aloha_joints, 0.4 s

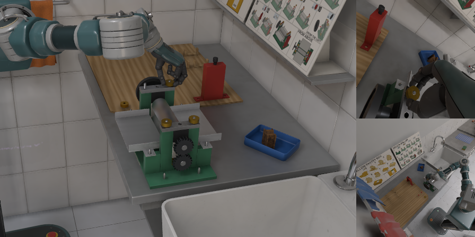R joints 114 51 -117 125 60 -74 94, 506 -150 1027, -1 1 -100, 97 -25 -1, 20, tips 15 27 124, 24 63 125, 6 63 125, -10 42 56, -22 41 51. Torso joints 721. Base. Camera -19 -1477 1739, 33 79 -51, 93 -36 6
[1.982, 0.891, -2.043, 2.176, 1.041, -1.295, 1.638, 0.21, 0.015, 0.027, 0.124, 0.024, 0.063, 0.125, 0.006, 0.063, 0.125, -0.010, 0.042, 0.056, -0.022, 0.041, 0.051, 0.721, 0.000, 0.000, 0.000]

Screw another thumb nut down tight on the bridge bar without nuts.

[1.938, 0.593, -2.013, 1.933, 1.376, -1.760, 2.458, 0.06, 0.018, 0.053, 0.114, 0.022, 0.049, 0.120, 0.005, 0.051, 0.119, -0.010, 0.042, 0.056, -0.021, 0.040, 0.052, 0.721, 0.000, 0.000, 0.000]
